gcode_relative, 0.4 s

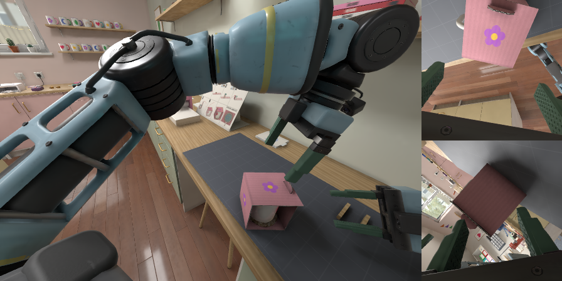R 539 -119 949, -8 93 -36, -51 -35 -79, 60. L 499 36 1076, -13 26 -96, -88 -48 -1, 110. Base. Camera 214 45 1262, 74 43 -52, 50 -87 0

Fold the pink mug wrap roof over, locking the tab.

M2
